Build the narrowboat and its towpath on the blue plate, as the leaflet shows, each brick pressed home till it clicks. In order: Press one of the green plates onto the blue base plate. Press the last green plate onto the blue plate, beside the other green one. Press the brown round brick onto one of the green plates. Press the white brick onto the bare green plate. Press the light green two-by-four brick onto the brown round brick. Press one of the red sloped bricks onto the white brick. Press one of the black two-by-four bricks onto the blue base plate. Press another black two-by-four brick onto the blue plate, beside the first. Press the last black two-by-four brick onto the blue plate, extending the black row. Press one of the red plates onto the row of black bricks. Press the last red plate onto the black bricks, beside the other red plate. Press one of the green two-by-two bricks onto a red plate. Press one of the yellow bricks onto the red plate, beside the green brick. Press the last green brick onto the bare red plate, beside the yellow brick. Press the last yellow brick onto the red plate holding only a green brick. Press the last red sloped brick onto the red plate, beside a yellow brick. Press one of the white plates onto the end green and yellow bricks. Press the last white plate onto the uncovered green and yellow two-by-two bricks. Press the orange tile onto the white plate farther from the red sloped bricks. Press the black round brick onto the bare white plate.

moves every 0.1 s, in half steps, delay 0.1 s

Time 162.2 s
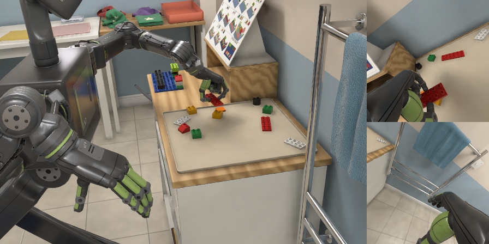C528 R463613385500600500600500500096t515488623i521606624m504606625r487607622l472604602e386614366 L521655576504599490407500463017t517477607i518435608m506455563r490457556l478458551e443604623

L454500593497504500500
L454500593497506500500
L453500594497506500500
L453500594496504498500e406500501
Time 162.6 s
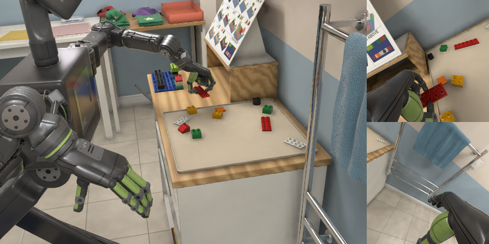C528 R463613385500600500600500500096t515488623i521606624m504606625r487607622l472604602e386614366 L511655596504599489406500467017t517477607i518435608m506455563r490457556l478458551e420603629

L454500593496504498500e414504497
L454498593497506500500e425504492
L454498593499506499500e435502491
L454500593499506499500e443504485
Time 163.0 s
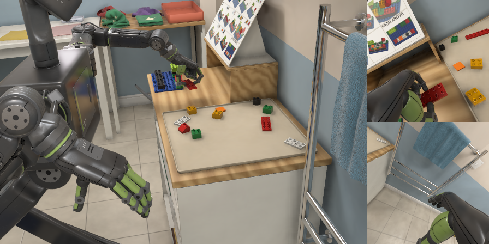C528 R463613385500600500600500500096t515488623i521606624m504606625r487607622l472604602e387615366 L500655616504599486404500471017t517477607i518435608m506455563r490457556l478458551e401603628

L454500593497506500500e452502489
L454500593497506500500e464506490
L454500593499506499500
L454500593500506500500
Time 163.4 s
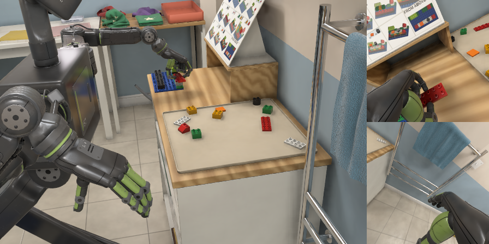C528 R463613385500600500600500500096t515488623i521606624m504606625r487607622l472604602e386615366 L490655636504599484403500475017t517477607i518435608m506455563r490457556l478458551e391604625

L453500591499504501500
L454500593499504501500
L454498593500504500500
L454498593500504500500t498498499
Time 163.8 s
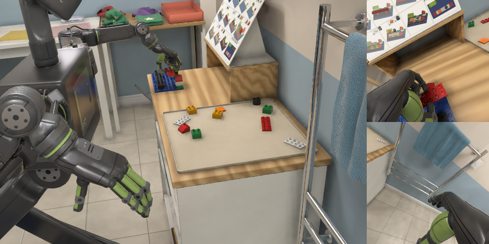C528 R463613385500600500600500500096t515488623i521606624m504606625r487607622l472604602e387615366 L480655656504598482402500478017t517477607i518435608m506455563r490457556l478458551e389606624

L454500593499504499500
L456506589500504500500
L459516583
L469526564501502501500
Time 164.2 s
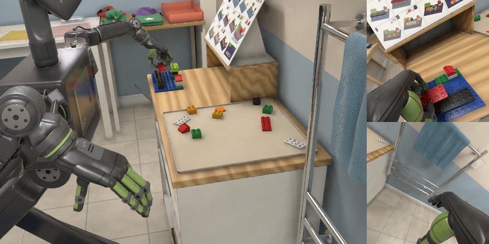C528 R463613385500600500600500500096t515488623i521606624m504606625r487607622l472604602e387615366 L468657678504598481402500481017t516477608i518435608m506455563r490457556l478458551e396607627

L481534536
L492528515
hold
hold
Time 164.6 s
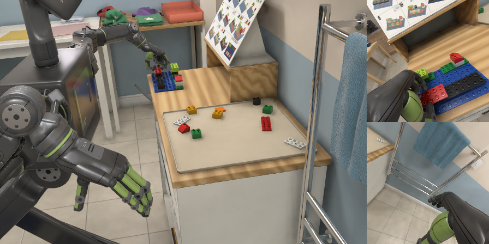C528 R463613385500600500600500500096t515488623i521606624m504606625r487607622l472604602e387615366 L466662683504598481402500482017t516477608i518435608m506455563r490457556l478458551e401607628

hold
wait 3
L503498497
L504498496
hold
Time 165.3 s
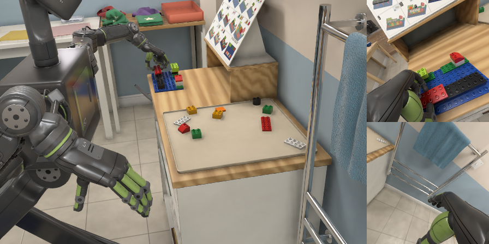C528 R463613385500600500600500500096t515488623i521606624m504606625r487607622l472604602e387615366 L466662683504598481402500481017t516477608i518435608m506455563r490457556l478458551e401608628

hold
hold
L501508499498500510500
L503518497496502517500
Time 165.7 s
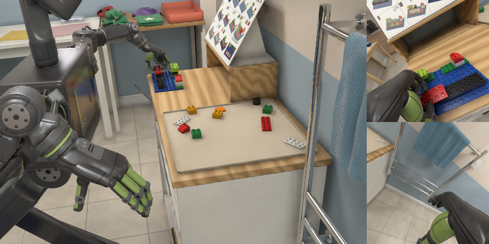C528 R463613385500600500600500500096t515488623i521606624m504606625r487607622l472604602e387615366 L466663683503598481402499481017t516477608i518435608m506455563r490457556l478458551e401607627

L504516499496502514500
L504510502
L504502502
L503500503
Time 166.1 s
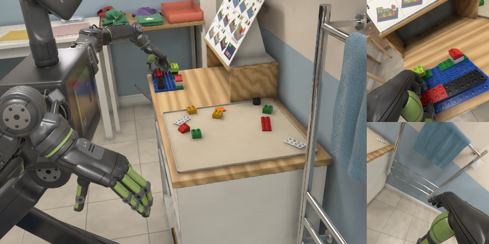C528 R463613385500600500600500500096t515488623i521606624m504606625r487607622l472604602e387615366 L466666683495598479402491482017t516477608i518436608m506455563r490457556l478458551e407606628

L501500501
L497500500
L497500497
L499500493
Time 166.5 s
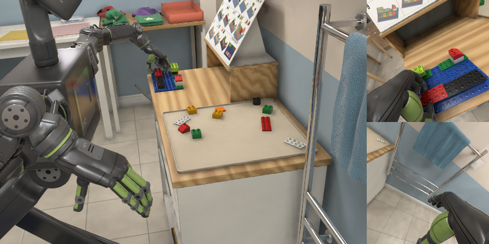C528 R463613385500600500600500500096t515488623i521606624m504606625r487607622l472604602e387615366 L466666683495598479402491482017t516477608i518435608m506455563r490457556l478458551e407606628

L505500493
L507500496
L506500500
L501502501t500497498
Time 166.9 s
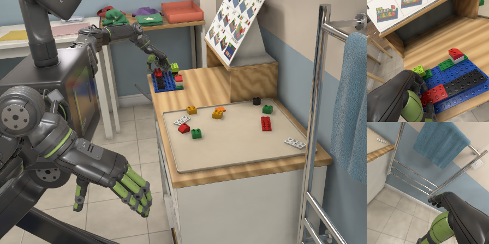C528 R463613385500600500600500500096t515488623i521606624m504606625r487607622l472604602e387615366 L466666682495598479402491482017t516478608i518436608m506455563r490457556l478458551e406606628

hold
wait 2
L500500500t500499499i500503499
L500498500t499500500i500501500
L500494500t500502500i500498500
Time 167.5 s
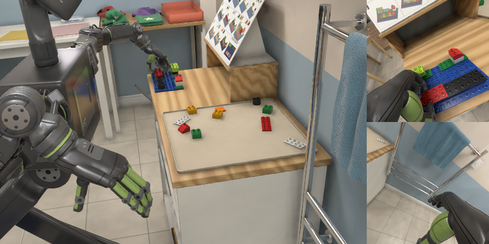C528 R463613385500600500600500500096t515488623i521606624m504606625r487607622l472604602e387615366 L466666682495598479402491482017t516478607i518435608m506455563r490457556l478458551e407606628

L501490499t500505500i500495500
L501482499t500504500
L501478499t500499500i499494500m500501504r500502504l501502502
L501484499t500497499m500502507r500501503l500501503
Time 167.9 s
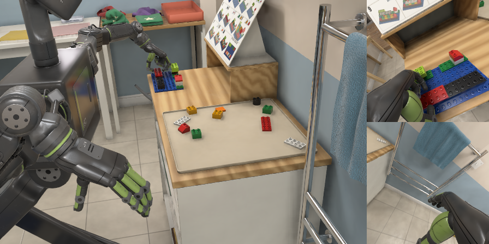C528 R463613385500600500600500500096t515488623i521606624m504606625r487607622l472604602e387615366 L466663683495598479402491482024t516482607i518431608m506455563r490457556l478458551e406606628

Li499498499m500502507r500502506l500502506
Lt501499499m500500506r500500504
Lm500499504r500500504l500500503
Lt501494500i501506500m500499503r500501504l501500503
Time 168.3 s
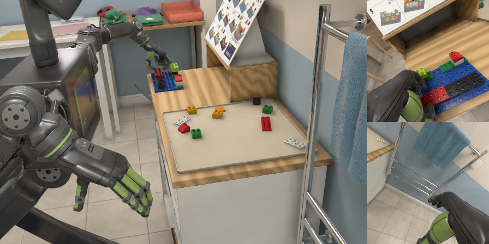C528 R463613385500600500600500500096t515488623i521606624m504606625r487607622l472604602e387615366 L466662683495598479402491482021t516479606i517428608m506457572r490459562l478461557e406606628

L501498499507500499500t501488500i501512500
L500500497511502498500i502512500m500500501
L497500497513504496500t501493500i501505500
L499500499514504495500t500496500i500505500
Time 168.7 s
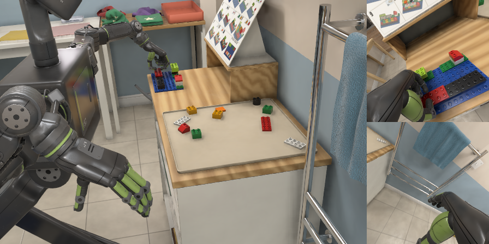C528 R463613385500600500600500500096t515488623i521606624m504606625r487607622l472604602e387615366 L466663683496599485402494483004t518467607i518440608m506457574r490460566l479461560e402607628

L501498499514504495500t500496500i500503500e469512493
L501498499513504496500t500502498i501506498m500500499r500500499l500500499
L500500500513504496500t500502500i500501500m500500501r500500501l500501500
L499502499513504496500t501497498i501505498m500500499r500500499l500500499
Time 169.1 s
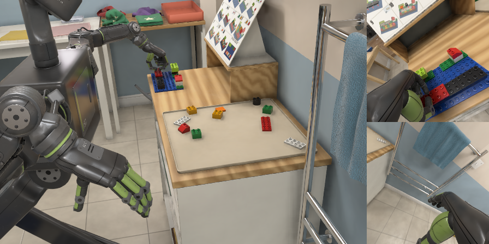C528 R463613385500600500600500500096t515488623i521606624m504606625r487607622l472604602e387615366 L466663683499600496401499485001t518466606i519444607m506457574r490460566l479461559e396608627

L500504497509502498500t501487494i502511494m500500497r500500497l500500498
L500508497t500498499i500501499m500499500r500499500l501500500
L499518499t499502503i499494503m500500502r500500502l500500501
L499524499r500500502
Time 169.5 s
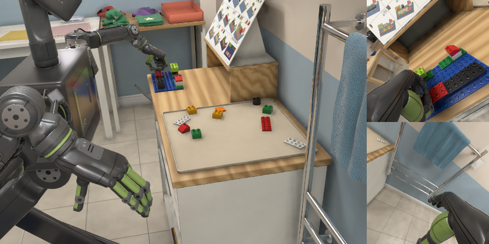C528 R463613385500600500600500500096t515488623i521606624m504606625r487607622l472604602e387615366 L465664683500600500401500486000t518461604i520448605m506456573r490460565l479461559e394609626

L496532498i498494504m500500501
L494544500t499503503i498494504
L493548501t500504504i498493505
L493548501500502506500i498494505
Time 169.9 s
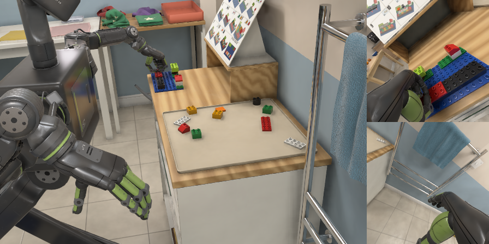C528 R463613384500600500600500500096t515488623i521606624m504606625r487607622l472604602e387615366 L465666683503600500401503486000t517460603i520446603m506457574r490460566l478461559e394610626

L493548501t501500502i500499503m500500498r500500499l501500499
L493544501t501495500i500504502m500500497r500500497l501500497
L497522500t502489497i501510499m500500497
L499496501t503486496i502511498m500500497r500500497l501500497
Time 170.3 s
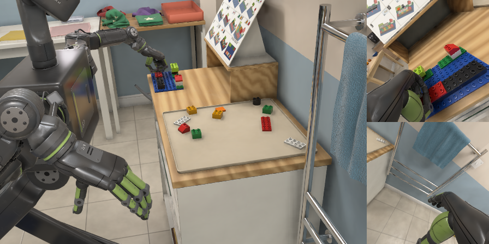C528 R463613384500600500600500500096t515488623i521606624m504606625r487607622l472604602e387615366 L465666683503600500401503486000t518459601i520447601m506456572r490460564l479461558e395610626

L500484500t502487494m500500497r500500497
L501476499t500505503i498495504m500500504r500500502l500500503
L500478497i499495503m500500502r500499504
L500488497m500500502
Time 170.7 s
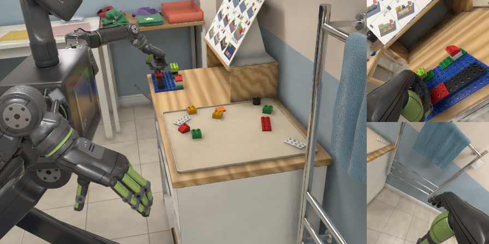C528 R463613385500600499600500500096t515488623i521606624m504606625r487607622l472604602e387615366 L465663684500600500401500487000t517460605i519446606m506457572r490460563l479461558e394609626

Lm500500502r500500502
Lt500501501
L501492499t500509501i499492500
L502470496t499518501i498482500
L508452485t498517500
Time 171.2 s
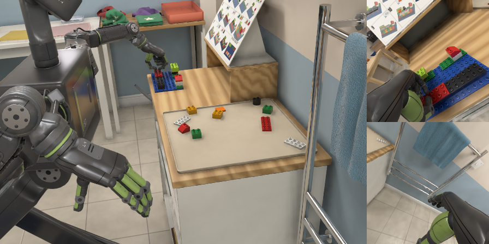C528 R463613385500600500600500500096t515488623i521606624m504606625r487607622l472604602e387615366 L465662684500600500401500487002t518465607i518441608m506457574r491460566l479461559e394608626

L525454453500502500500
L542464424
L548480410499502501500t500501500
L550492403497504500500
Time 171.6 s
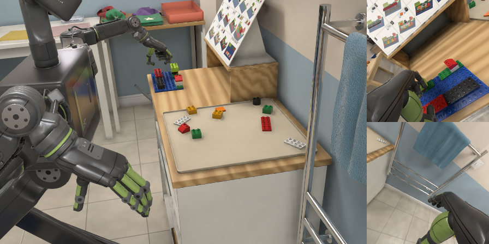C528 R463613385500600499600500500096t515488623i521606624m504606625r487607622l472604602e387615366 L469653675500600500401500487026t516482607i516425608m506457575r491460566l479461559e390606625

L551498402497504500500
L550500403497504500500e499498499
L550500403497506500500e508500503
L553498403497506500500e513498505
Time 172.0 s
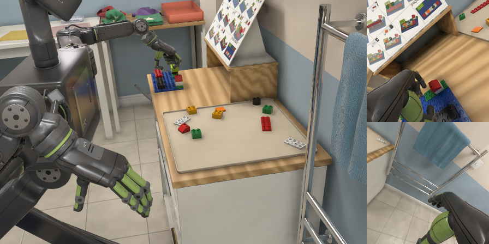C528 R463613385500600500600500500096t515488623i521606624m504606625r487607622l472604602e387615366 L480652654500600499401500490026t516482607i516425608m506457575r491460566l479461559e388604624

L550500403497506500500
L550498403499506499500
L550498403497506500500
L551500405497506500500
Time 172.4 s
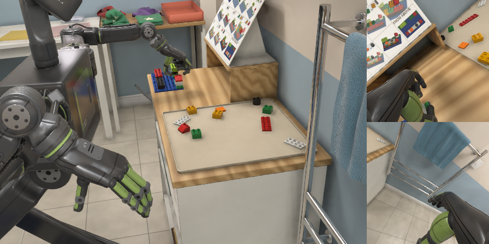C528 R463613385500600500600500500096t515488623i521606624m504606625r487607622l472604602e387615366 L490652634500600498400500494026t516482607i516425608m506457575r491460566l479461559e392603625

L551500405499506501500
L551498405499506501500
L551500405497506500500
L555500406497506500500
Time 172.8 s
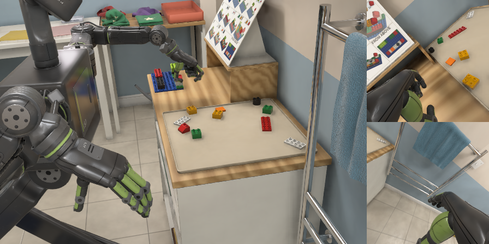C528 R463613385500600500600500500096t515488623i521606624m504606625r487607622l472604602e387615366 L501652613500600496400500499026t516482607i516425608m506457575r491460566l479461559e403603628

L559500411497506500500
L565500414499506501500
L571500417500506500500
L573500420499506499500e598502486
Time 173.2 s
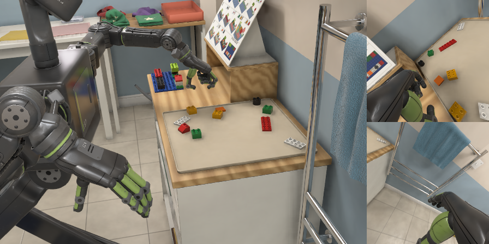C528 R463613385500600500600500500096t515488623i521606624m504606625r487607622l472604602e387615366 L514652593499600494400499503026t516482607i516425608m506457575r491460566l479461559e420604629

L574500424497506500500e599500478
L580498427e601498471
L584500432500504500500e598500462
L585498436499506499500e593500456
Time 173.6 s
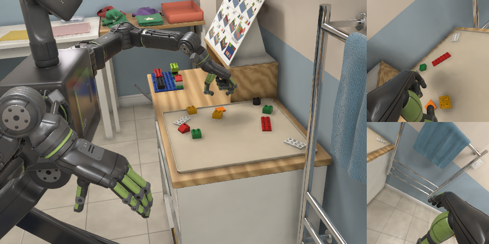C528 R463613385500600500600500500096t515488623i521606624m504606625r487607622l472604602e387615366 L530652577499600493400499507026t516482607i516425608m506457575r491460566l479461559e442604624

L589500441499506499500e589502449
L592500444499504499500e586502443
L592504446499504499500
L587514450
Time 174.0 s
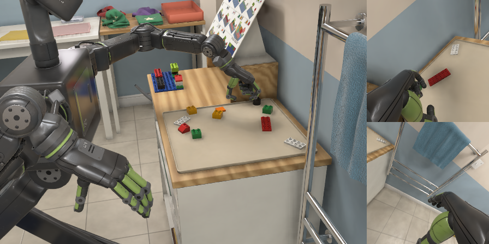C528 R463613384500600500600500500096t515488623i521606624m504606625r487607622l472604602e387615366 L549652563498600492401499511026t516482607i516425608m506457575r491460566l479461559e462604613

L574534457500502497500
L555552469500502497500
L530554486
L510544499
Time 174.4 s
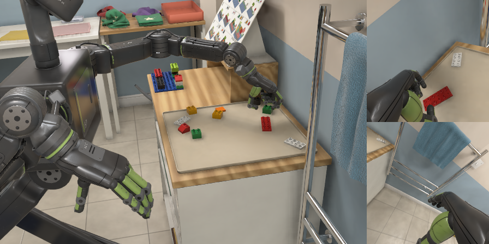C528 R464613384499600500600501500096t515488623i521606624m504606625r487607622l472604602e387615366 L565659553498600492401499513026t516482607i516425608m506457575r491460566l479461559e476608600

L500522503
hold
L499498501
hold
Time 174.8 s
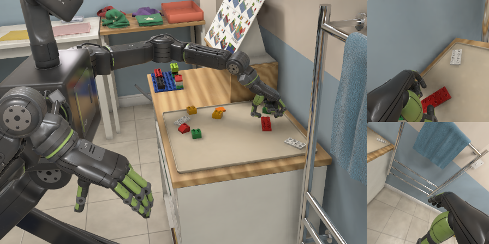C528 R464613384499600500600501500096t515488623i521606624m504606625r487607622l472604602e387615366 L566665553499600492401500513026t516482607i516425608m506457575r491460566l479461559e477611598

hold
hold
L497500503
L496500504
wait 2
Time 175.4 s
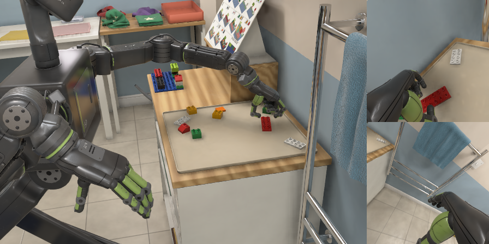C528 R464613384499600500600501500096t515488623i521606624m504606625r487607622l472604602e387615366 L566665553499600492401500513026t516482607i516425608m506457575r491460566l479461559e476611598

L497520500
L493538498e497512500
L493536498e497510500
L499520501e503504497
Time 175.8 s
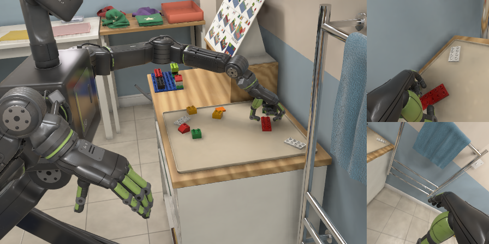C528 R464613384499600500600501500096t515488623i521606624m504606625r487607622l472604602e387615366 L565669553499600492401500513026t516482607i516425608m506457575r491460566l479461559e476613598

L499512501
hold
hold
Li499499500
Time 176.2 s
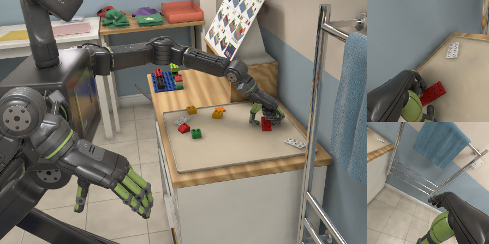C528 R464613384499600500600501500096t515488623i521606624m504606625r487607622l472604602e387615366 L565672553499600492401500513026t516482607i516425608m506457575r491460566l479461559e476613598

Lt501495500i500505500
hold
Li501505500
Li501505500
Lt500499500i501505500
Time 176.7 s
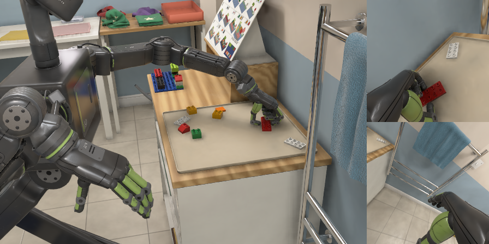C528 R464613384499600500600501500096t515488623i521606624m504606625r487607622l472604602e387615366 L565672553499600492401500513019t517477607i517430608m506457575r491460566l479461559e476613598

Lt500497500i500505500
Lt500501500i500501500
L499500501t500499499i500502499m500500499r500500499l500500499
L500502503t500496498i501504498m500500497r500500497l500500497
hold
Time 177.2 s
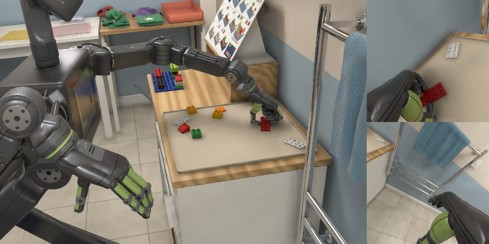C528 R464613384499600500600501500096t515488623i521606624m504606625r487607622l472604602e387615366 L565672553499600492401500513017t517477606i517433608m506457574r491460566l479461559e476613598

L499502501t500495499i501505499m500500497r500500497l501500497
Lt500496499m500500497r499500497
Lm500500497l501499498
Li501506498m500500497r500500497l500500498
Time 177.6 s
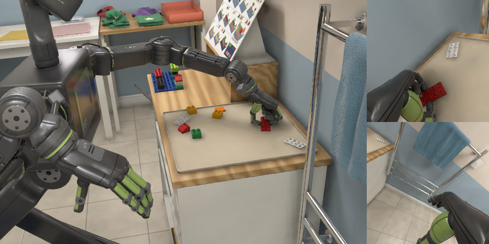C528 R463613384500600500600500500096t515488623i521606624m504606625r487607622l472604602e387615366 L565672553499600492401500513015t517475607i518433608m506456570r490460562l479461555e476613598

hold
Lm500500497r500499497l500500498
hold
Lm500500497r500499498l500499498
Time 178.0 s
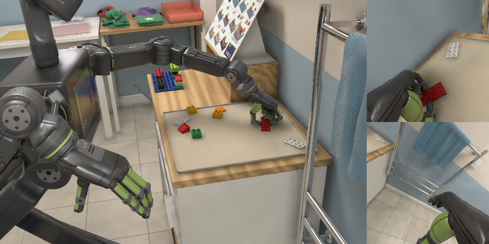C528 R463613384500600500600500500096t515488623i521606624m504606625r487607622l472604602e387615366 L565672553499600492401500513015t517475607i518433608m506456566r490459558l479460553e476613598

hold
L500500500
L500484500m500499499r499499499l500499499
L499462501
L490434509
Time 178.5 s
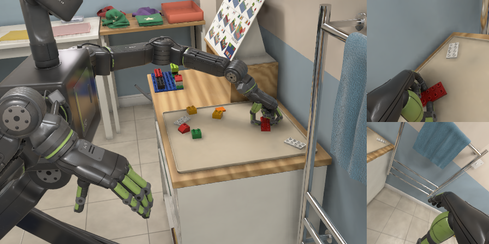C528 R464613384499600500600501500096t515488623i521606624m504606625r487607622l472604602e387615366 L565672553499600492401500513015t517475607i518433608m506456564r490459557l478459551e476613598

L474420519499498501500m500499499r500498499l500499500
L446434536499496501500
L422460552497496500500
L411484559496496501500e419486571
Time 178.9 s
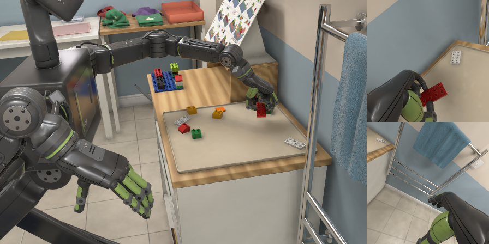C528 R464613384499600500600501500096t515488623i521606624m504606625r487607622l472604602e387615366 L559658556499600491401500512016t517475607i518433608m506455563r490457556l478458551e471607605

L408496562497494503500
L409500564497494503500
L411500565496494501500
L413500568496494501500
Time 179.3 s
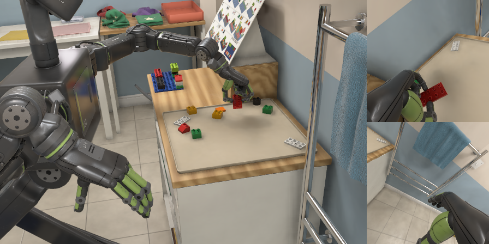C528 R463613384500600500600500500096t515488623i521606624m504606625r487607622l472604602e387615366 L540655569499599490400500508016t517475607i518433608m506455562r490456556l478458551e452605619

L415500570497494503500
L419500571497492503500
L421500574496492501500
L421500577496492501500
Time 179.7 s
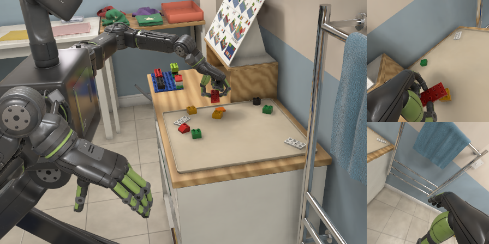C528 R463613385500600500600500500096t515488623i521606624m504606625r487607622l472604602e387615366 L522655584500599487400500502016t517475607i518433608m506455562r490456556l478458551e430605627

L425500579496492501500
L430500580497494500500e405494500
L432500583499494501500e410496493
L434498585497492503500e417500489
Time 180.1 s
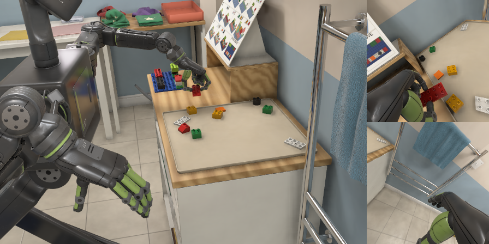C528 R463613385500600500600500500096t515488623i521606624m504606625r487607622l472604602e387615366 L505655601501599485400500497016t517475607i518433608m506455562r490456556l478458551e407603628

L435498586496492501500
L438500589497494500500
L442502591499494501500
L443500592499494501500
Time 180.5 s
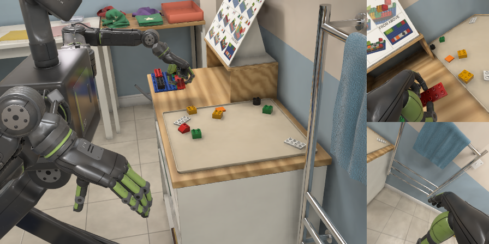C528 R463613385500600500600500500096t515488623i521606624m504606625r487607622l472604602e387615366 L491655620502599483400500491016t517475607i518433608m506455562r490456556l478458551e391602625

L447500594497494500500e462510488
L449500595497494500500e475516490
L452502595499494501500e486514494
L455512590
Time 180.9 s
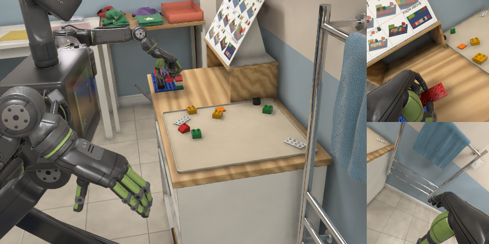C528 R463613385500600500600500500096t515488623i521606624m504606625r487607622l472604602e387615366 L479655640503598481401500487016t517475607i518433608m506455562r490456556l478458551e383604622

L461522582500498500500
L473532554500498500500
L487534525
L498522507
